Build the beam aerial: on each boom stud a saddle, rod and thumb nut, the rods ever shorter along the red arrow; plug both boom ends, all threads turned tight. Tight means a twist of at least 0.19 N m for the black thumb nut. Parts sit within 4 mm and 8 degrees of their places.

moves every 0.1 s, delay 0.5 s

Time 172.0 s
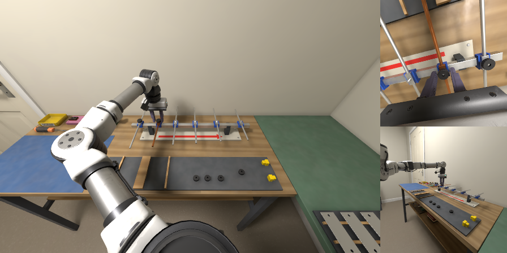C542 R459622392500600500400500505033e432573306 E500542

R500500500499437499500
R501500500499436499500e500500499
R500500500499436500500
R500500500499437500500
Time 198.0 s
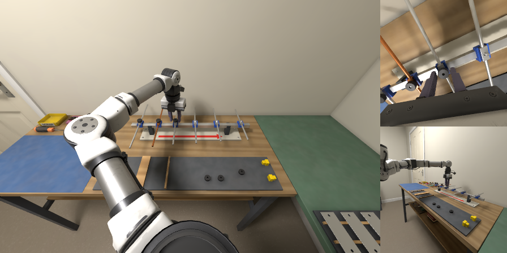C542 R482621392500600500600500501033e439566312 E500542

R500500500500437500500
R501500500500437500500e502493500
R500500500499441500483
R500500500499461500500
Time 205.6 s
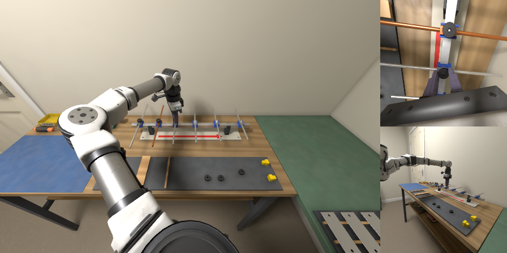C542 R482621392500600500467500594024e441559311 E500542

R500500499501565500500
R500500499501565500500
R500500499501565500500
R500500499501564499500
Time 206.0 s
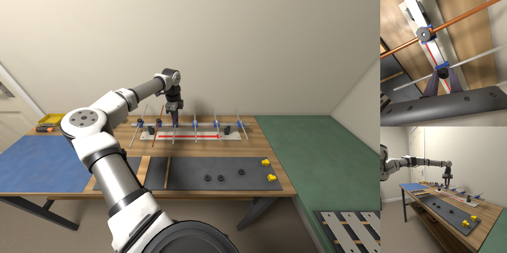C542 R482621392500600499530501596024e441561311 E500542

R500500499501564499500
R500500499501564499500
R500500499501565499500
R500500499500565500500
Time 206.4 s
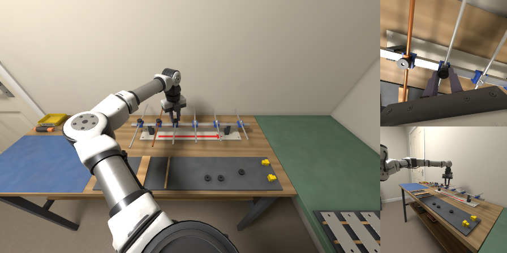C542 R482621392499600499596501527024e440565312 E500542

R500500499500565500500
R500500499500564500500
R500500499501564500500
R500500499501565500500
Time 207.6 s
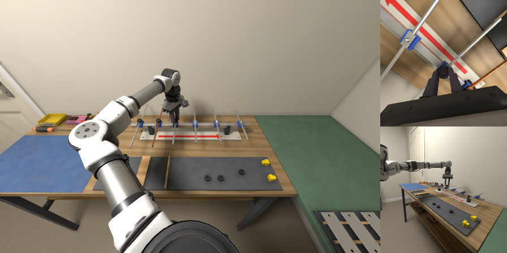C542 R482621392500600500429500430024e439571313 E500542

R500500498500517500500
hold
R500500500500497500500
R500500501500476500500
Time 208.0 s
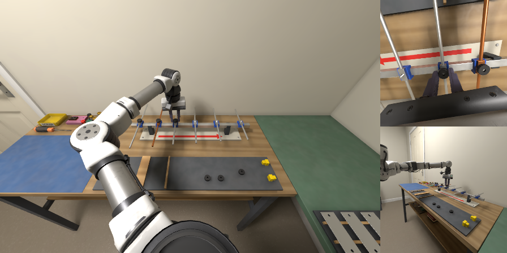C542 R482621392500600500400500500024e439573313 E500542

R500500500499453500500
R500500500499440500500
R500500500500437500500e500499500
R500500500500437500500
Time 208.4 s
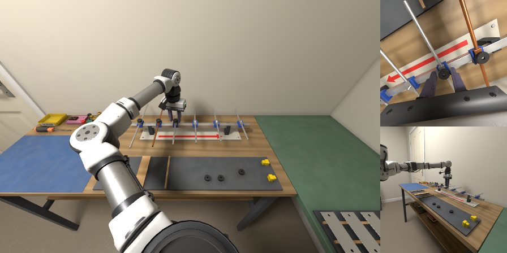C542 R482621392500600500403500524033e439573313 E500542

R500500500500437499500
R500500500499437499500
R500500500499436500500
R500500500499436500500
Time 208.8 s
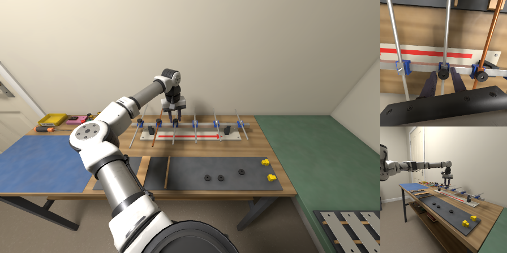C542 R482621392500600500408500461033e439572313 E500542

R500500500500437500500
R500500500500437500500
R500500500499437500500
R500500500499437500500e500498499
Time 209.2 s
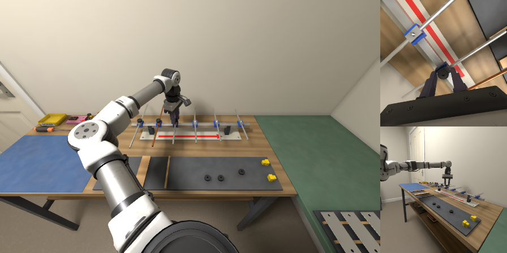C542 R482621392500600500482500402033e439570313 E500542

R500500500500437500500
R500500500500436500500
R500500500499436500500
R500500500499437499500
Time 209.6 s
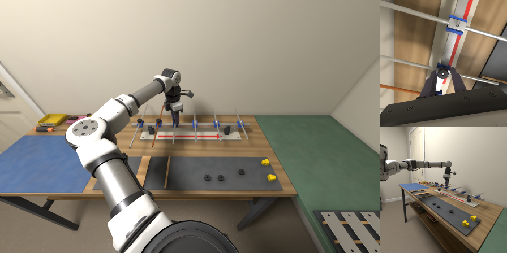C542 R482621392500600500556500417033e439569312 E500542

R500500500500437500500
R500500500500437500500
R500500500499437500500
R500500500499437500500
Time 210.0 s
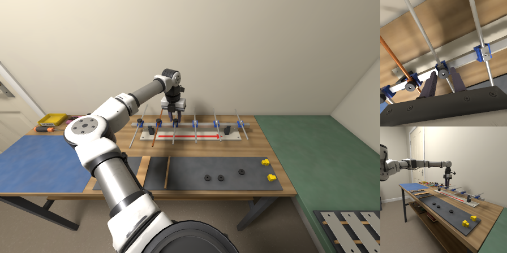C542 R482621392500600500600500491033e439567312 E500542

R500500500499440500483
R501499500500461500500e501496500
R500500500500484500500
hold
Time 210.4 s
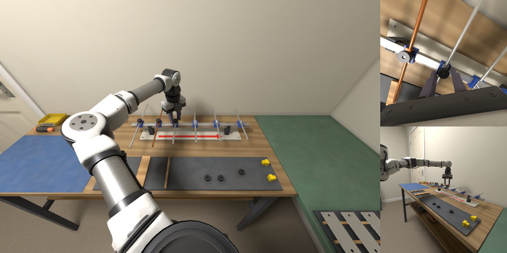C542 R481621392500600500563500578033e440563311 E500542

hold
hold
hold
hold
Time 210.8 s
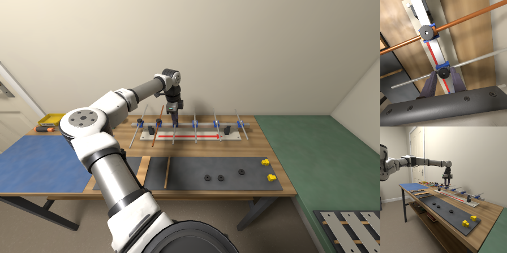C542 R482621392500600500511500599033e440561311 E500542

R500500499500523500500
R500499499500547500500
R500499499500560500500
R500499499501561500500
R500499499501562500500
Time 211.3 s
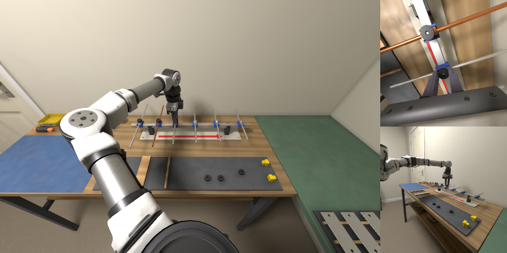C542 R482621392500600500511500599025e440561311 E500542

R500499499501562500500
R500499499501562500500
R500499499501562500500
R500499499501562500500
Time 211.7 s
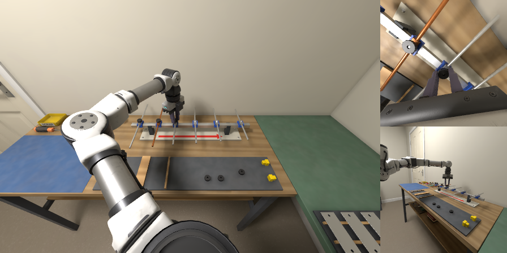C542 R482621392500600500573500568025e440564312 E500542

R500499499500561500500
R500499499500561500500
R500500499500562500500
R500500499500562500500
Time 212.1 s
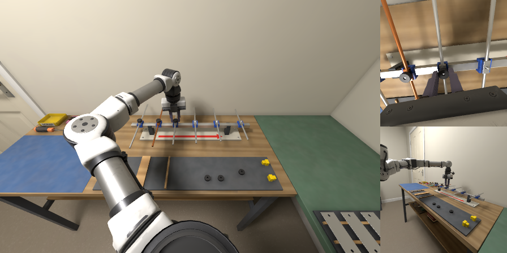C542 R482622392500600500600500490025e439566312 E500542

R500500499501562500500
R500500499501561500500
R500500499501561500500
R500500499501562500500
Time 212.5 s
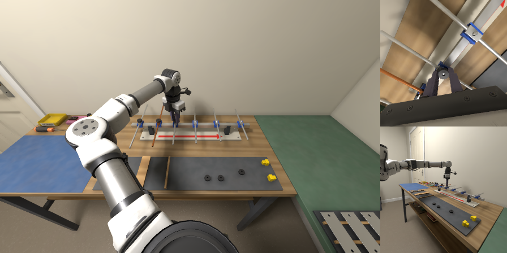C542 R482622392500600500559500419025e439569312 E500542

R500500499501561500500
R500500499501556500500
R500500499500550500500
R500500499500542500500
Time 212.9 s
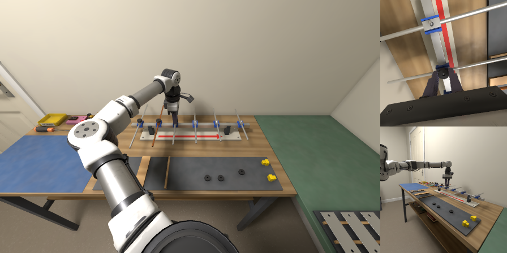C542 R482622392500600500479500402025e439571313 E500542

R500500499500534500500
R500500499501522500500
hold
hold
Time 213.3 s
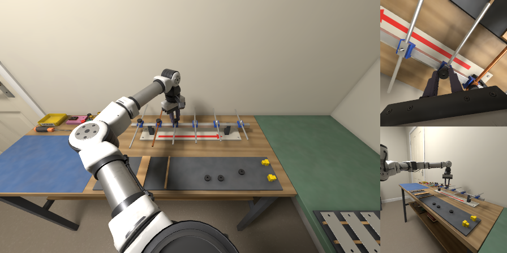C542 R482622392500600500418500443025e439572313 E500542

hold
hold
hold
hold
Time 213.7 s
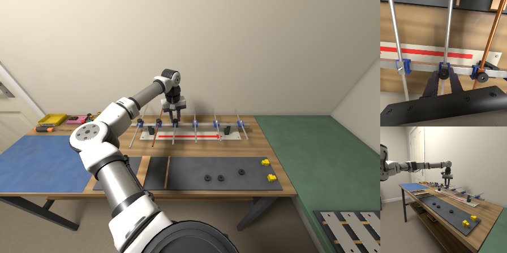C542 R482622392500600500404500471025e439573313 E500542

R500499500500516500500
R500499500500531500500
R500500500500538500500
R500500500501536500510
R500500500501524500508
R500500500500511500500
hold
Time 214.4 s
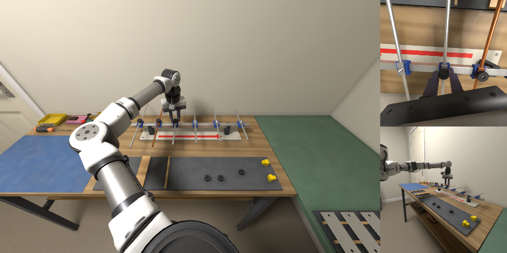C542 R482622392500600500401500483025e439573313 E500542

hold
hold
hold
hold
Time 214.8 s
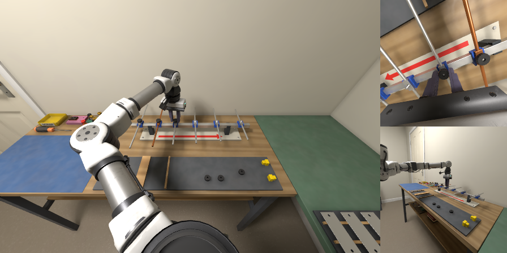C542 R482622392500600500403500523025e439573313 E500542

R500489500
R502478497500498500505
R511476480500486500500
R521484460500473500500
R528493447500464500500
R531498443499459500500e484496481
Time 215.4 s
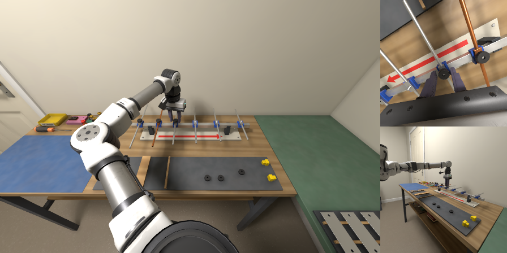C542 R482622392500600500403500524033e439573313 E500542

R532501442499454500500
R532502442499451500500
R532502441499448500500
R532502441499447499500
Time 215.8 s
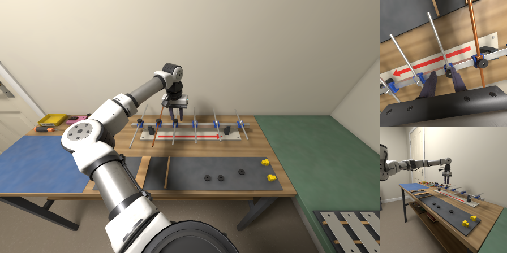C542 R487613382500600500400500500038e434568307 E500542

R532502441499446499500
R531503442499447499500
R530512444499449499500
R527523449499452499500
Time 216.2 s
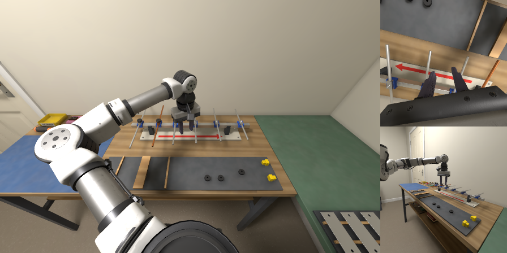C542 R500614359499600501420500440038e430564301 E500542

R519537464499456500500e505507511
R511544480499461500500e503519515
R506540492499471499500
R502527498500481499500
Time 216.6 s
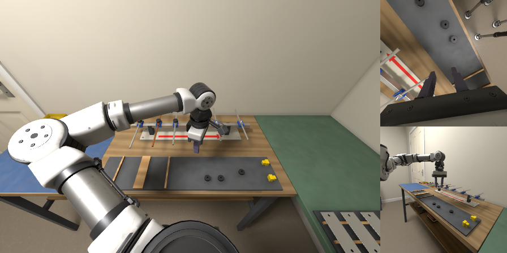C542 R512614336500600501480501402038e430555297 E500542

R501513500500491499500
R500505500500497500500
hold
hold
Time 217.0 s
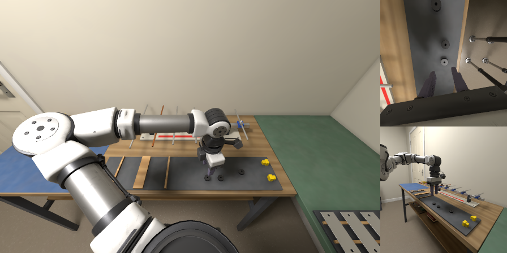C542 R519627323499600500533500405038e432557301 E500542

hold
hold
hold
hold
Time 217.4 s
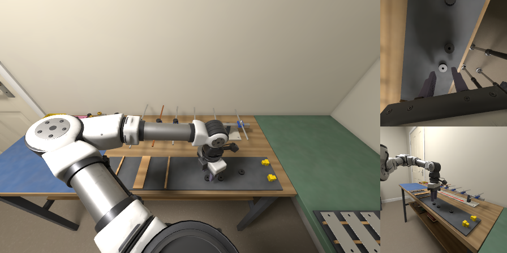C542 R519634323500600500549500413038e432559302 E500542

R499506501
R499512502
R500517502
R500519501
R500516500
R500510500500500500478
R500504500
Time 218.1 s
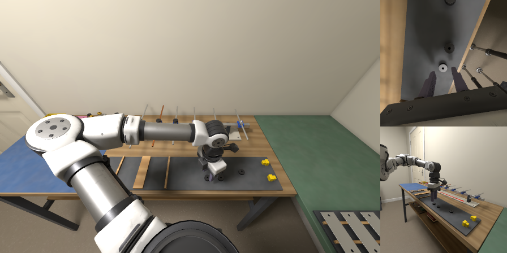C542 R519635323500600500548500412038e433559302 E500542

hold
hold
hold
hold
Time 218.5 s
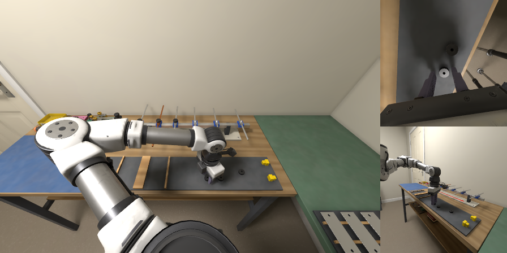C542 R519643323500600500548500412038e433563304 E500542

hold
hold
R500488500
R500475500500497500500
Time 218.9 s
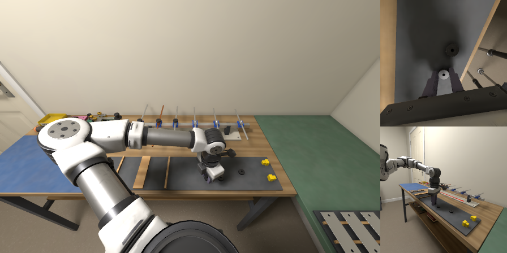C542 R519643323500600500548500412025e433563304 E500542

R500460500500484500500
R500453501500469500500
R500450507500458500500e499482490
R498453515499454500500e500493496
R496464530499450500500e502504505
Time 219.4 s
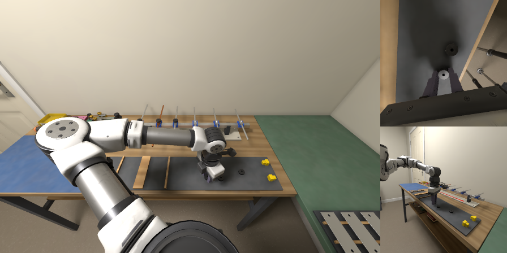C542 R519640323500600500549500413025e433562304 E500542

R494477543499447500500e507497507
R494489551500443500500e510502513
R494496553500441500500e511501514
R494499553500440500500e514498515
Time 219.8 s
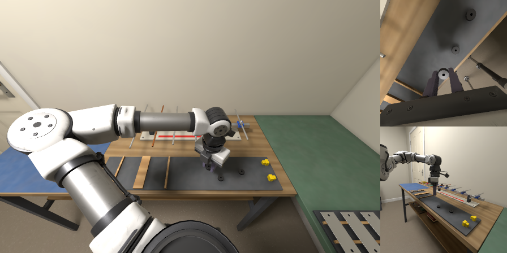C542 R519619326500600500586500449025e432553299 E500542

R493500554500439501500e514500516
R493500554501440501500e515506519
R493501553501442500500e517504519
R494501554500445500500e521498518
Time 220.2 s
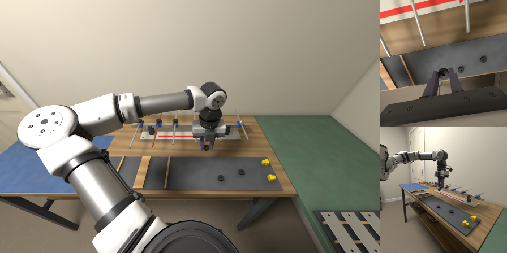C542 R517613345500600499597500524025e436554304 E500542

R494501553500449500500e524496519
R494501553500452501500e526499520
R494502550501457501500
R495506538501467500500
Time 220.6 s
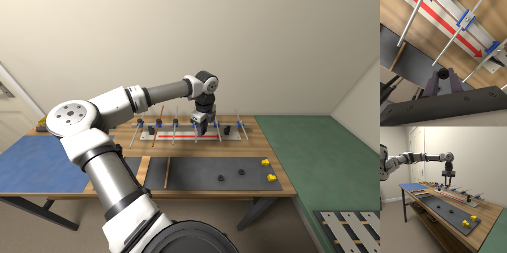C542 R514613366500600499548500588025e442555310 E500542

R497509524501478500500
R498507511500489500500
hold
R500500501
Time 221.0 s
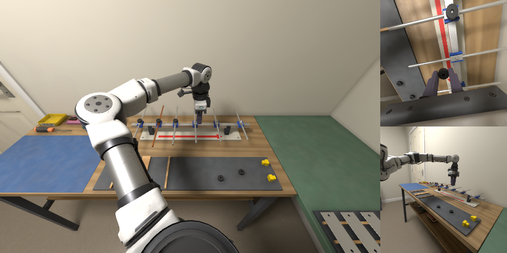C542 R512613385500600499489501599025e450554316 E500542

hold
hold
hold
hold
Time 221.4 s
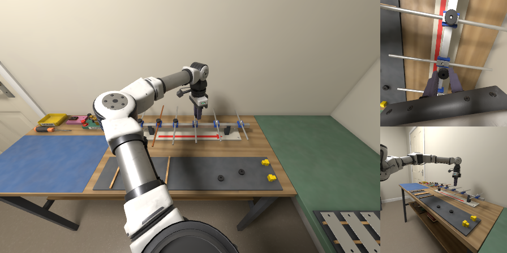C542 R510616393500600499462501593025e456555321 E500542

R496503498
R493505497
R492506497
R495505498
R497506500
R499507500
R500507500
